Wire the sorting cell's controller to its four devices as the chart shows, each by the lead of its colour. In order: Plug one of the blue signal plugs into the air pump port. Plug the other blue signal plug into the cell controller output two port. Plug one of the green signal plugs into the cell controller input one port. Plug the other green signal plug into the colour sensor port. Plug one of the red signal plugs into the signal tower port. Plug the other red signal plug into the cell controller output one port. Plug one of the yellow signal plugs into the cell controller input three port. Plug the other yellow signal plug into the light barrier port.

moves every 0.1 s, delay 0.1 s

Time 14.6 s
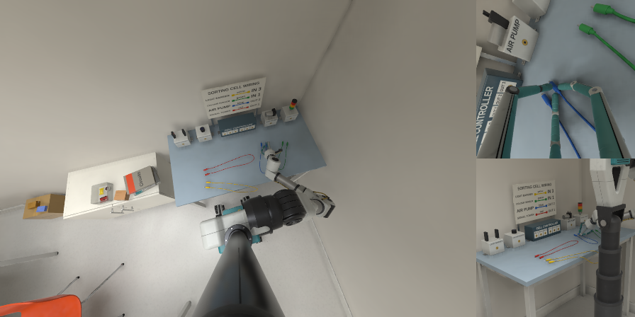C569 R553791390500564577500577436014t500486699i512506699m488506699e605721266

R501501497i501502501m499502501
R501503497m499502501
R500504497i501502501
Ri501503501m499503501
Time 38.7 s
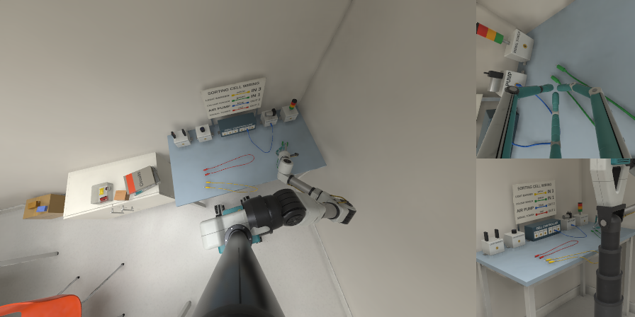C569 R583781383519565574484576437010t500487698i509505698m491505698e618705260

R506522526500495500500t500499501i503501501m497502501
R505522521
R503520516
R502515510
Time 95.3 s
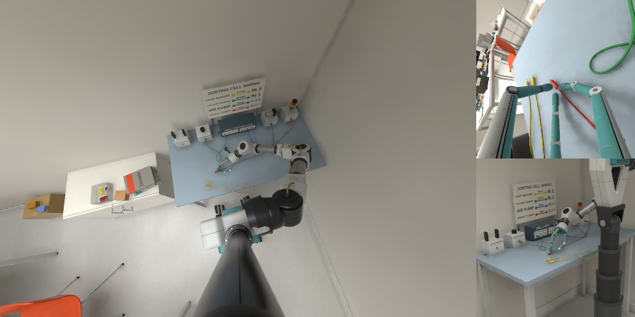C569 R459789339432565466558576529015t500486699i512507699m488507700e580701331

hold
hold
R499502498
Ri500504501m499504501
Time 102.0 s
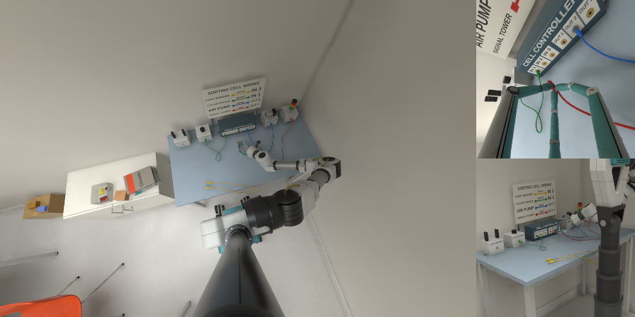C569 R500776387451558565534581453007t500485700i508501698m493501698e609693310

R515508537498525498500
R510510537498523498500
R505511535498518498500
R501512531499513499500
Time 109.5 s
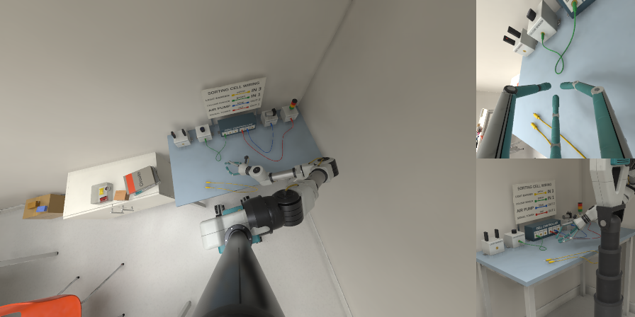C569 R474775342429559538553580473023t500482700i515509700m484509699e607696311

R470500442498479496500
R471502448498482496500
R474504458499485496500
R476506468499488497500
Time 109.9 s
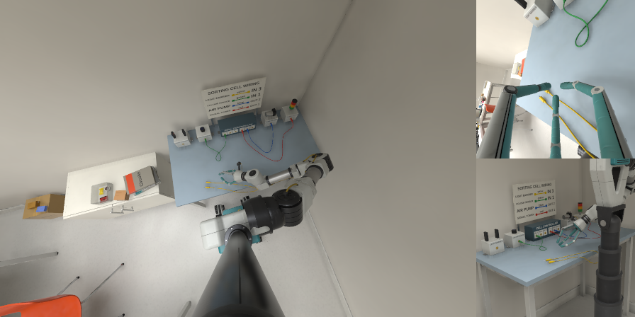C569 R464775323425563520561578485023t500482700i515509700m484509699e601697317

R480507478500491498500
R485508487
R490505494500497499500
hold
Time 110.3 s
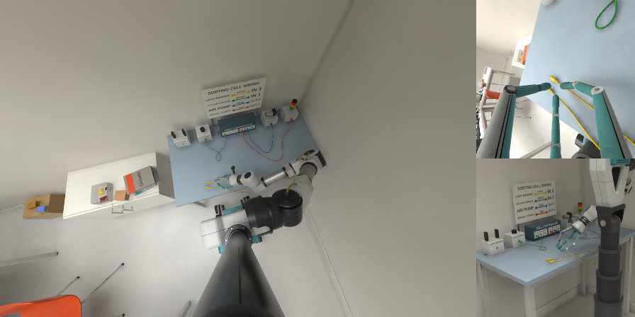C569 R458778314425565511564576491023t500482700i515509700m484509699e594699323

hold
R499500499
hold
hold
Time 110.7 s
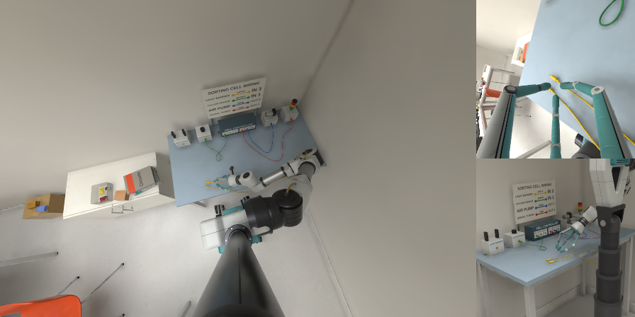C569 R457779314425565510565576492023t500482700i515509700m484509699e593699324

hold
R494502500500499500500t500503500i497498500m502498500
R488506501500498500500t500504498i494497498m505497498
R479512502500497500500t500516494i480488492m520488492
R473517504500495500500t500502499i497498499m502499499
R470521504500495500500t500510497i487493495m512493495
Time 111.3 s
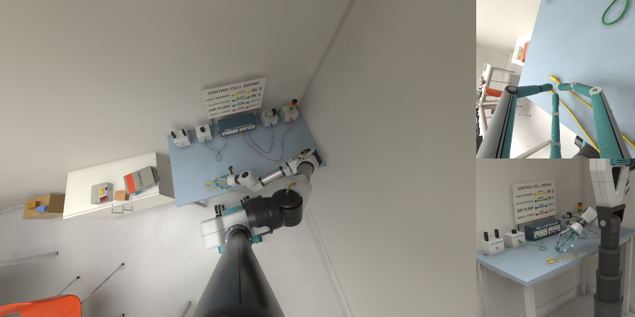C569 R454780315425565509565576492006t500489697i507504697m492505697e590700325

R471523504500496500500t500494504i507505504m493505504
R476522503500497500500i507505503
R482520501t500494503
R489516500t500498500
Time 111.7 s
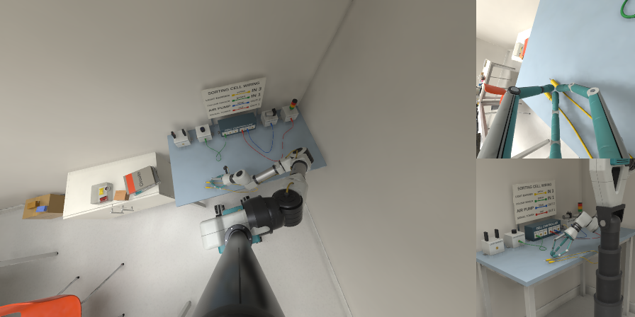C569 R445788316424565505565576496012t500487700i510506699m489506699e580706328

R493512499
hold
hold
Ri501503501
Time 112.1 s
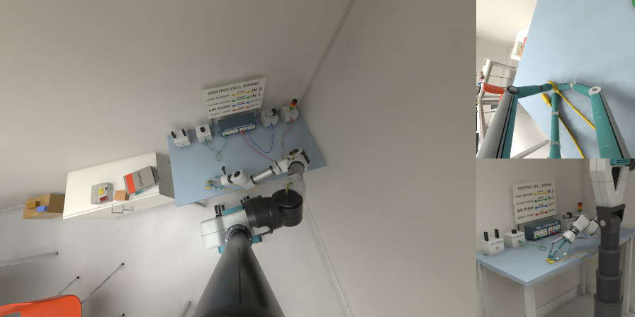C569 R443791316424565505565576496012t500486699i511504698m488504699e578708328

Rm499504501
R499502499i502504502m499505501
Ri503505502m499506501
Ri486494495m515494495
Ri480492492m521493492
Ri482493494m517494494
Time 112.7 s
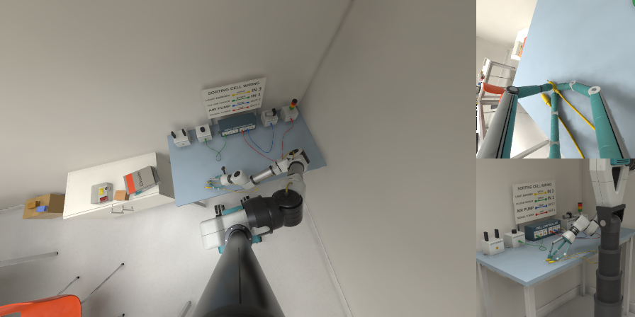C569 R443792316424565505565576496007t500486699i508502698m492502698e578708328

Ri484498495m515498495
Ri485500496m514499496
Rm514500496
Ri486500496
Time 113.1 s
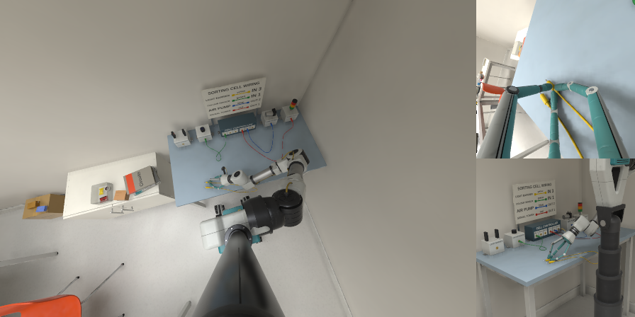C569 R443792316424565505565576496007t500485699i507500698m493501697e578708327

hold
hold
hold
R499492499
R500483500
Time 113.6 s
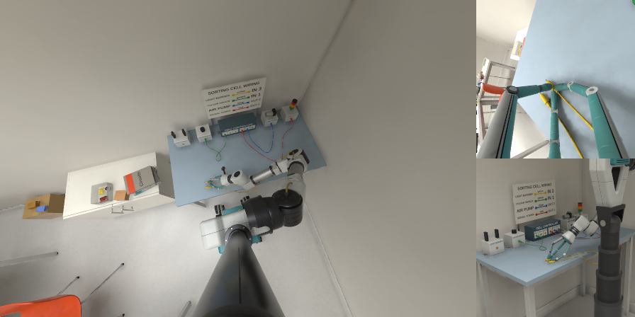C569 R443792316424565505565576496007t500485699i508501698m493501698e578708327

R503470505500503500500
R509461512500506501500
R519460524500512502500
R528464536501517504500
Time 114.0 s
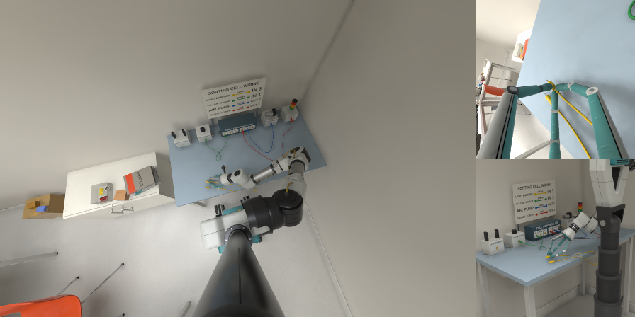C569 R444785317424565506565576494007t500486699i507502698m493502698e580704330

R535475546502521505500
R538485551502524506500
R539493553502525505500
R539497553502526505500
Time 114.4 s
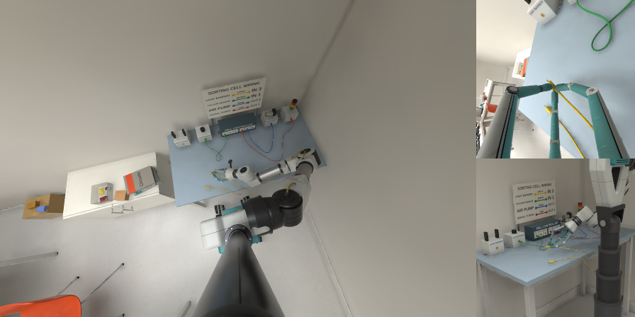C569 R453776331424562522559579483007t500486699i507502698m493502698e592701324

R537499551502526504500
R536500550502527503500
R535499550502527502500
R534499550502527501500
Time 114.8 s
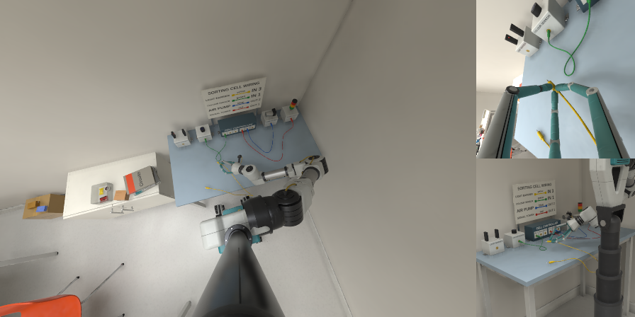C569 R467775350432558545548582468007t500486699i507502698m493502698e600703313

R535498550501527500500
R535499550500527499500
R535498552500527499500
R534499554499527498500
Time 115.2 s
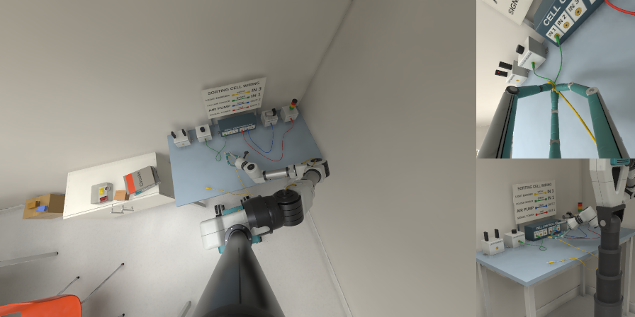C569 R479775367447557562537582456007t500486699i507502698m493502698e601704312

R533501557498527498500e490500510
R530503560498526498500
R524507558497523498500
R517510556497520498500
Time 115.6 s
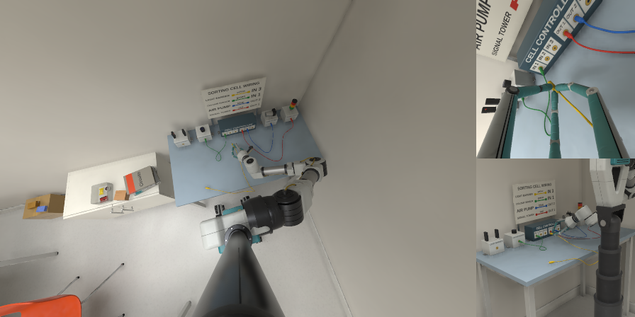C569 R489776383464559572526581447007t500486699i507502698m493502698e598704314

R509513548498515498500
R502513539499511499500
R498512529
R497509519
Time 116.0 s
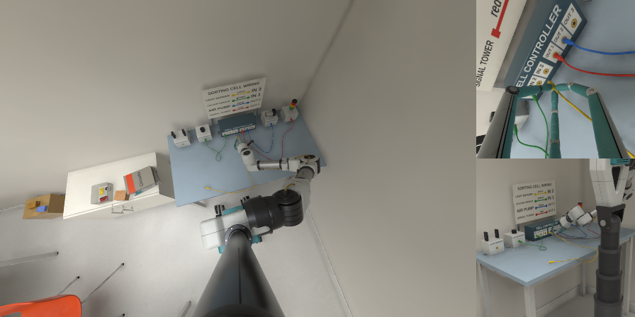C569 R495781401479561576516579441007t500486699i507502698m493502698e590707319

R497505511
hold
hold
hold
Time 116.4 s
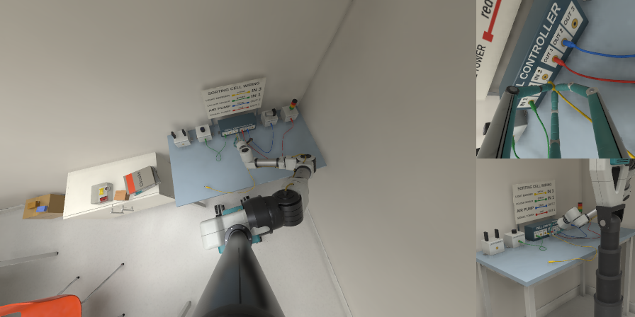C569 R495783405480561576515579441007t500486699i507502698m493502698e588708320

hold
R499499502499501499500
R498500505
R497500507498501499500
R497499507
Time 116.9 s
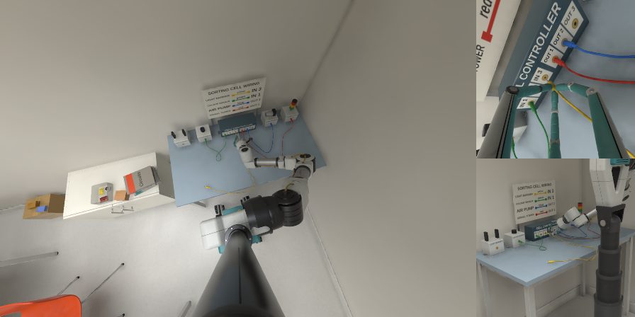C569 R494783405481562576515578440007t500486699i507502698m493502698e587708320

R496498509499501500500
R496497510
R496497511
R496497510
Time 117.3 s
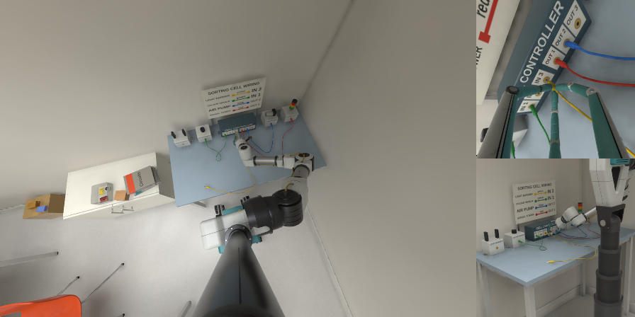C569 R494783409482563576515578439007t500486699i507502698m493502698e585708322

R497496510
R497495510
R497495509
R497495509
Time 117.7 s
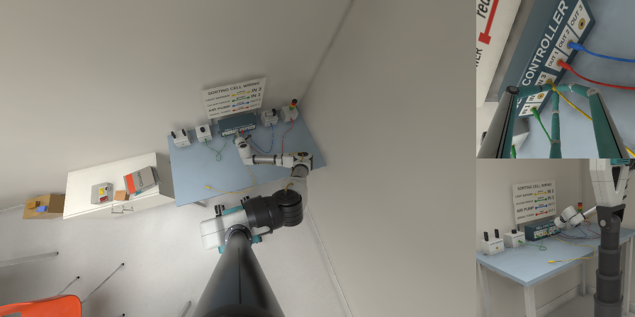C569 R493783411482563575515577438008t500486699i507504698m493505698e584708323

hold
Ri486493495m514494495
Rm514493495
hold
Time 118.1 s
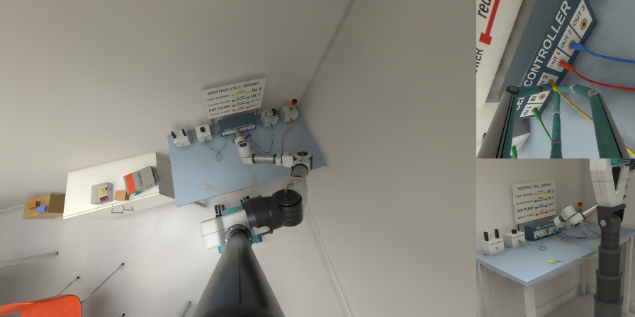C569 R492782412482564575515577438010t500486699i508507699m493507698e584708324

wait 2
R499497507
R498496509
R498495510
R497494511
R497494512
hold
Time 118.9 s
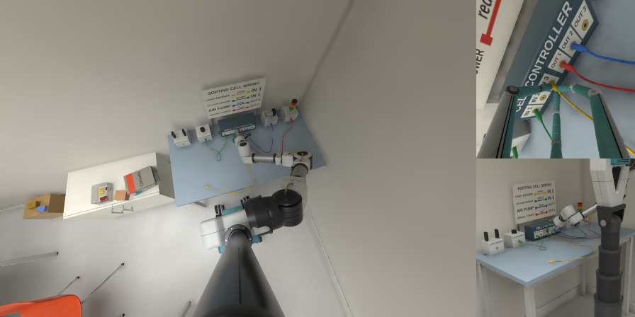C569 R492782413482564575515577438010t500486699i508507699m493507698e583707325

hold
R499500504
R500503498
R501505495
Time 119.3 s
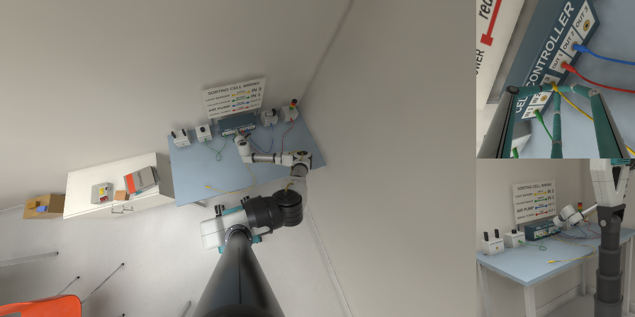C569 R492782413482564575515577438011t500486699i508508699m493508698e583708325

R502506493
R501504494
hold
hold
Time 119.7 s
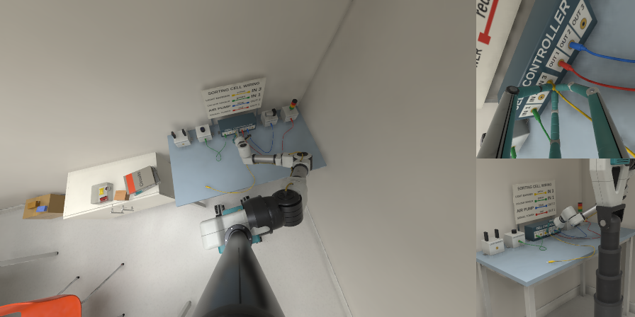C569 R493783411482563576515578439006t500486699i508501698m493501698e584709323

hold
hold
Rt500496500i509510501m490510502
Ri511512502m488512502
Ri512513502m488512502
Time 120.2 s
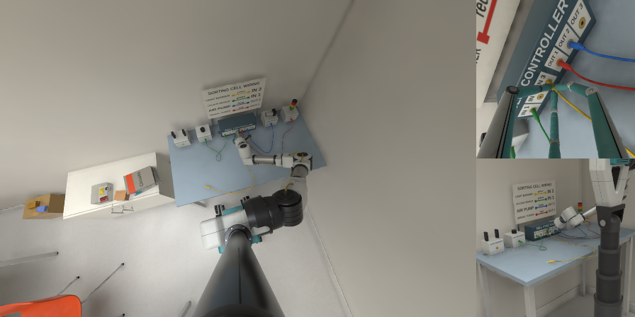C569 R493784411482563576515578439008t500485699i508501698m492501698e584709323

R500498499i504503500m496503500
Ri499498500m501498500
Rm503497500
Ri498498500
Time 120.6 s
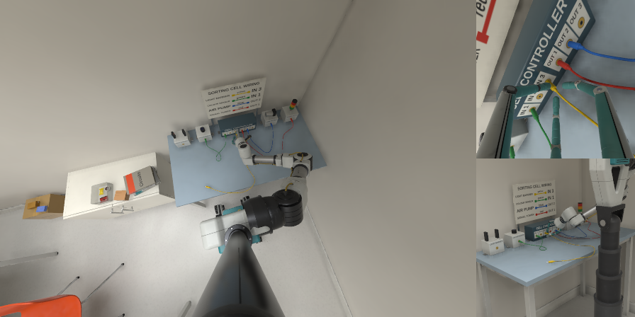C569 R493784411482563576515578439026t500482699i517510700m483511700e584709322

hold
hold
R500493495
R500486490
R499479478501498500500
